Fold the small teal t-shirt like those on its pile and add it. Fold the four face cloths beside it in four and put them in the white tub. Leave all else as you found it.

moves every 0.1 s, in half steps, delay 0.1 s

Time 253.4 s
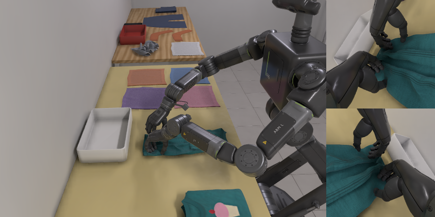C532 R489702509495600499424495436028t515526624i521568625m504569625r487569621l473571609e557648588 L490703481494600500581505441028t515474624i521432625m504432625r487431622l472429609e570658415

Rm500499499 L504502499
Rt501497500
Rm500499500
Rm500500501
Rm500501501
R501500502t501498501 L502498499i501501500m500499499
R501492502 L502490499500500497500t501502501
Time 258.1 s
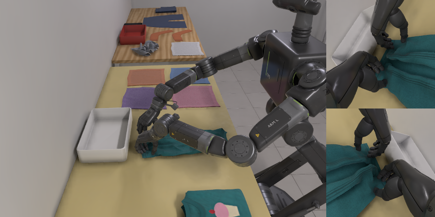C532 R479703509499600500424499435025t515527625i521566626m504567625r487567621l472569609e552646579 L479703481500600501581501442024t515473625i521435625m504434625r487433622l472430609e563654422

Ri500501500
L504508499m500498501
Rm500501501 Li500497501
Li500496501
Ri501502500 Lt500501501m500498501
Rt500500501m500502501
Ri501500501m500500501r500499500l500498500 Lt500500501i500499501m500500501r500503500l500502500
Rt500504501i500497501m500496501r500495500l500495500 Lt500495500i500504500m500504500r500506500l500505500
Rt500505500 Lt500494500i500505500l501505500
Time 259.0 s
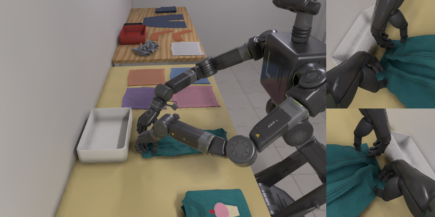C532 R478703508499600499424499435023t515527625i521566625m504565625r487567621l472569609e552646579 L479703481499600501581501442023t515473625i521435625m504434625r487434622l472431609e563654422

Rt500506500i500495500m500495500r500495500l500495500 Li500506500m500505500r500506500l501506500
Rt500506500i500494500m500494500r500495500l500495500 L503508497t500495500i500505500m500504501r500506500l500506500
R505508503t500505500i500494500r500495500l500495500 Lt500495500i500505500m500504501r500506500l500505500
Rt500506500i500494500m500495500r500495500l500495500 Lt500495500i500506500m500505500r500506500l500506500
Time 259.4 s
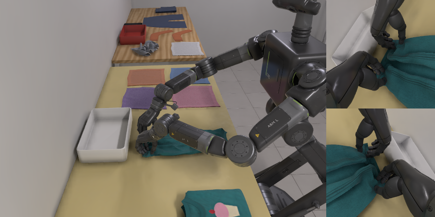C532 R478703508499600499424499435012t515533625i521560626m504559625r487560621l472562609e552646579 L479703481499600501581501442012t515467625i521440626m504440625r487442622l472438609e563654422

Rt500506500i500494500m500495500r500495500l500495500 Lt500494500i500506500m500505500r500506500l500506500
Rt500506500i500493500m500495500r500495500l500495500 Lt500494500i500507500m500505500r500506499l500506500
Rt500506499i500493499m500495500r500495500l500495500 L505508496t500494500i500507499m500505500r500506499l500506500
Rt500508499i500495499m500494500r500495500l500494500 Lt500493500i500508498m500506500r500505500l500506500
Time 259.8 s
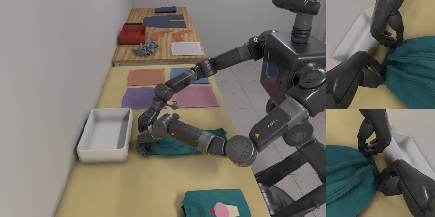C532 R478702508499600499424499435002t515538625i521555627m504554626r487554622l472556609e552646579 L479703481499600501581501442002t515462625i521445627m504444626r487449622l472445610e563654422

Rt500508499i500498499m500494500r500495500l501494500 Lt500492499i500507498m500506500
Rt500504499m500496499r500495500 Lt500491498m500506499
Rt501516494i499489496m500495497 Lt501485494i499507497m500504497
R505510503t503530487i498481493m501491495 Lt503472488i498514494m501507496
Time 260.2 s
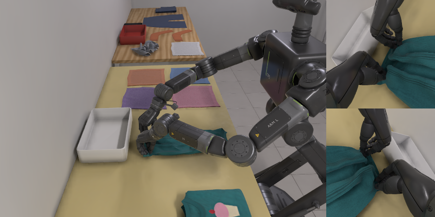C532 R478702508499600499424499435000t515538626i522555626m504552627r487548622l473550609e552645579 L479703481500600501581501442000t515459626i522451625m504449626r487453622l472450610e563654422

R505508503t505541477i497474488m501488493 Lt505460479i497521490m501511494
Lt506461479
Ri496477489 L503506497i498522489
hold
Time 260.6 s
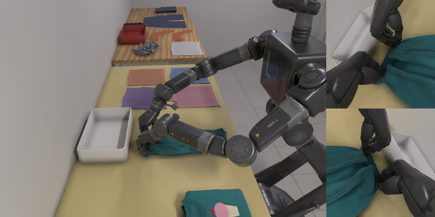C532 R478703508499600499424499435000t513545623i522553626m503546623r487547622l473549609e552646579 L479703481500600501581500442000t512451623i521452625m502451624r487453622l472451610e563654422

R504508505t507533480i497476488m502495497
Rt507533481 Lt508468482
Rm502494497
hold
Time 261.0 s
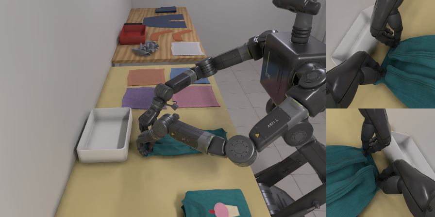C532 R479702508499600499424499435000t514547623i522554626m504547623r487547622l473549609e552646579 L479703481500600501581500442000t512449623i521453625m502451624r487453622l472451610e563654423

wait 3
R505500503501500502500 L506496498498500504500
R508492503501500507500 L509486498498500510500
R511480504500500513500 L511474498499500514500
R513468502501502517500 L513466500499502517500
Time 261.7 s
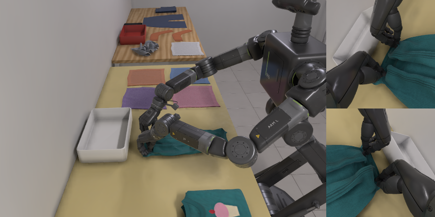C532 R479702509498600500424498435000t514547623i522554627m505547624r487547622l473549609e553646580 L480702481497600500581502442000t512449623i521453625m502451625r487453622l472451610e564655421

R515460503501502520500 L517460501498502520500
R518462503500500521500 L518460500498500523500
R521464503500500524500 L521462500500500524500
R524466500498500525500 L524466500499500527500
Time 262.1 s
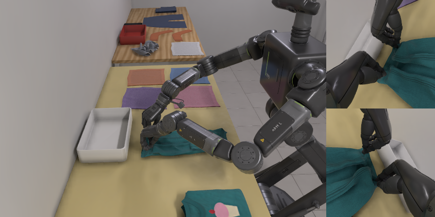C532 R480696509486599500424490436000t514548623i522554627m505547624r487547622l473549609e555646586 L482696481486599499580511441000t512449623i522453625m502451625r487453622l472451610e568656415

R527466501499500527500 L525466502499500527500t503508502i499497501m502499501r500496500l500497500
R528466502499500527500 L529466504499500527500
R529466504499500527500 L529466504499500527500
R531468502499500527500 L531470502499500527500t502502500i500501500
